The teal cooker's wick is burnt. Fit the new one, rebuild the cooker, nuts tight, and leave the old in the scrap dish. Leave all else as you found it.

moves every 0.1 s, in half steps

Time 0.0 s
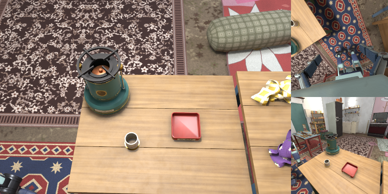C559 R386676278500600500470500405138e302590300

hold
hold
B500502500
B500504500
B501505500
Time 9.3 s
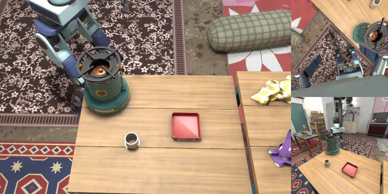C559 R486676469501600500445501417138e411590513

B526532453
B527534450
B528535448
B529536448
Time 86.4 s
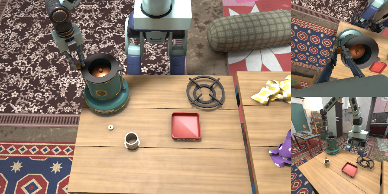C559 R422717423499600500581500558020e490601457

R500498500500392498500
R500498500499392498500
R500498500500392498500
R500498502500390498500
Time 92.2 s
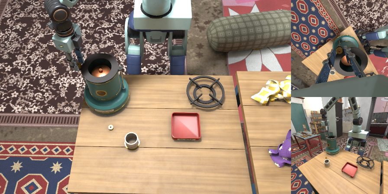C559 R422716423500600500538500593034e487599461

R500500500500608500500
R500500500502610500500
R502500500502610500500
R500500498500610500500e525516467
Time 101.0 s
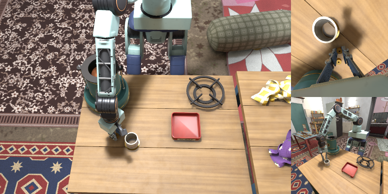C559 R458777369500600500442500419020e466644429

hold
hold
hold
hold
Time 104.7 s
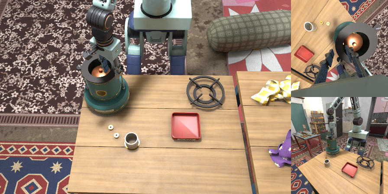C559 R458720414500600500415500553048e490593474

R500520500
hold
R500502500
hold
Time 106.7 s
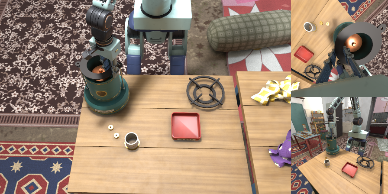C559 R457717414499600500415499553028e490593474

R500468502
R502462500
R510448500
R522442501
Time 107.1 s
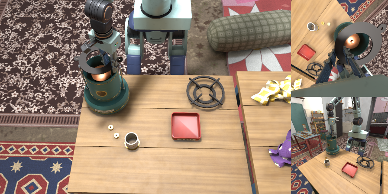C559 R459708414499600500415499553028e493591479

R551450502501498502500
R580464503501496502500
R600482504502494500500
R606498506502492500500
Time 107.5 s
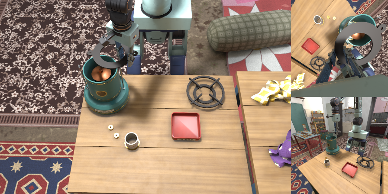C559 R477702414498600501414498550028e500588487

R606510504500492500500
R606514504500492500500
R606520504500492498500
R604524503500494498500
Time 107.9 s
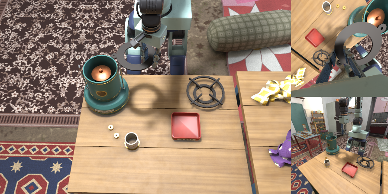C559 R498705415498600501411498546028e504588489

R602528503500494500500
R604530505500492500500
R602532505500492500500
R602536505500492500500
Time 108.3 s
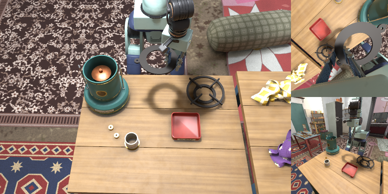C559 R521712416498600500409498541028e507589484

R600540502500492500500
R600540502500492498500
R596542503500492498500
R598546504500494500500
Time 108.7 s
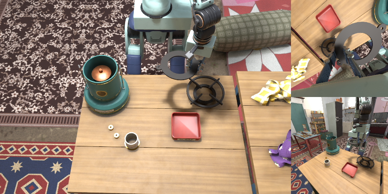C559 R546723417499600501406499535028e512592473

R594550503500494500500
R592554504500492500500
R588556503500492500500e548538440
R586560503500492500500
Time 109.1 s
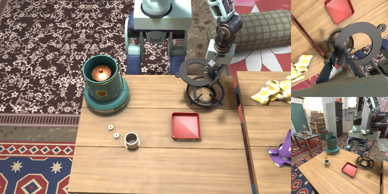C559 R566735417498600501404498530028e522600459

R582568502500492500500
R576572502498494500500
R564580501498496500500
R553586503500496500500
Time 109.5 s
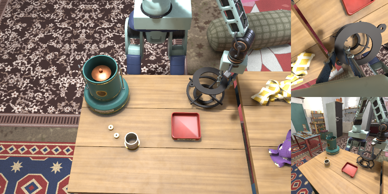C559 R580750418499600501403498526028e536612448

R531582501
R512570501
R502552500
R499536498
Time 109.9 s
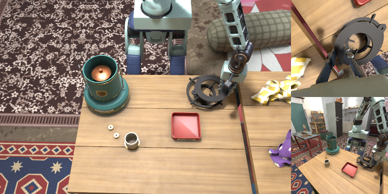C559 R585767418499600501403499525028e545622443

R498526500
R498522500
R500512500
hold
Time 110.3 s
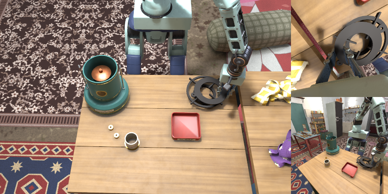C559 R585772418499600501403499525028e548626441

hold
hold
R498500500500498500520
hold
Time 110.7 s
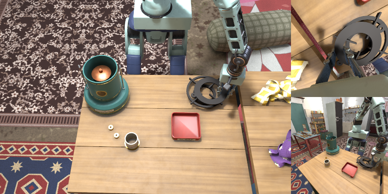C559 R585772418499600501403499524031e547626441

hold
hold
hold
hold
R500490500
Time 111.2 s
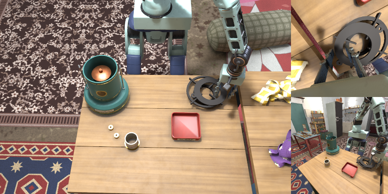C559 R585772418499600501403499524048e547626441

R500474500
R498452501
R492430500500502500500
R476418498e451444525
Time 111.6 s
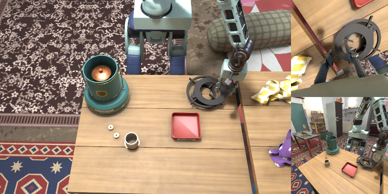C559 R584761418499600500403499525048e543619445

R451418498500504500500e435442527
R433422496500506500497
R421430495502508500500
R415436495502510500495
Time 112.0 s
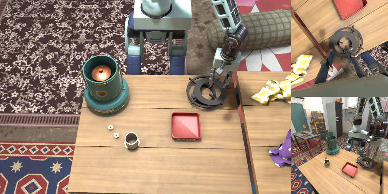C559 R571744417500600500404500529045e528606452

R410442496501510502500
R408446496500508502500
R406450495502508500500
R404452495502508500496
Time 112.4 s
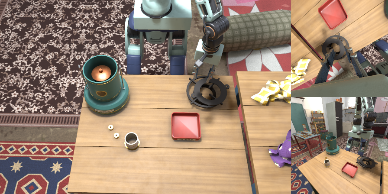C559 R553733416500600500406500534042e515596463

R406456495501508502500
R404456495500510502500
R403458494500510500500
R398462495502508500496
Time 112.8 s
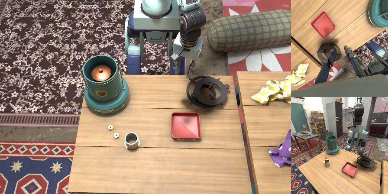C559 R532723415500600500409500541038e507591475

R400464496501508502500
R401466494500510502500
R401468494500510500500
R399470493502508500495
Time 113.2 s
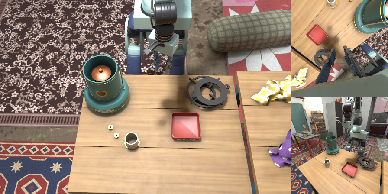C559 R507714414500600500412500548034e503589483

R397472493501508502500
R398476495500508502500
R396480495500510502500
R396486495500510502496
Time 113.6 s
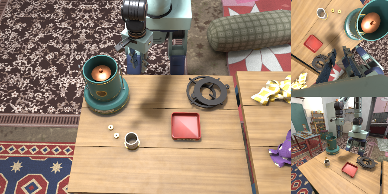C559 R484709413500600500415500553029e500589484

R394494494500508500500
R403506494500506500500
R417522494501504502500
R441530496
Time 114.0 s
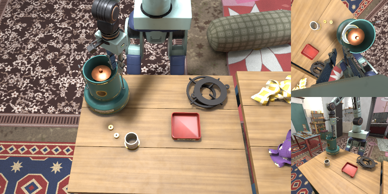C559 R463710412501600500418500557025e493591478

R471530499e475508484
R490522500e485504492
R498512500
hold
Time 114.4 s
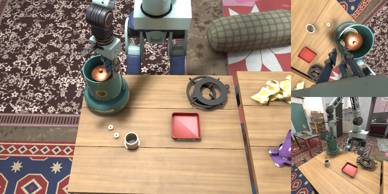C559 R459715412500600501418500557025e489593475

R500500500
hold
hold
hold
R500512498
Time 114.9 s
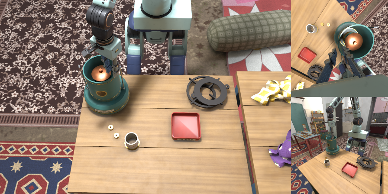C559 R459715412500600500418500557025e490593475

R501526496
R501542496
R500550498
R502542500
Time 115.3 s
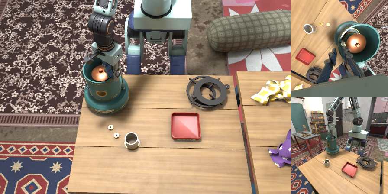C559 R459722411500600501418499557025e487595470

R502528500
R500514500
hold
hold
